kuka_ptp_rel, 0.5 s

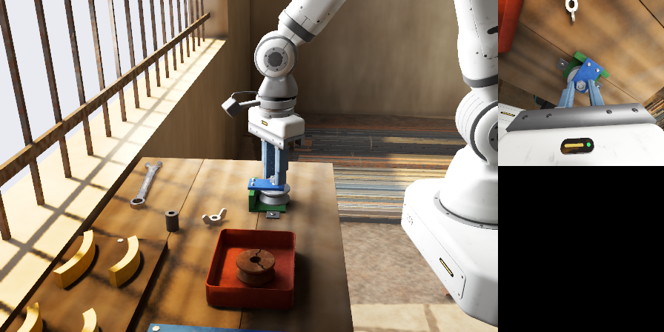R joints 12 12 131 0 37 -39, 430 -75 59, 1 0 -100, 46 -89 0, 26. Torso joints 341. Camera 551 766 456, -8 -91 -41, -100 9 -1

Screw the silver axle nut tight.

PTP_REL {A1 -0.08, A2 0.18, A3 -0.15, A4 -0.18, A5 0.12, A6 -63.90}
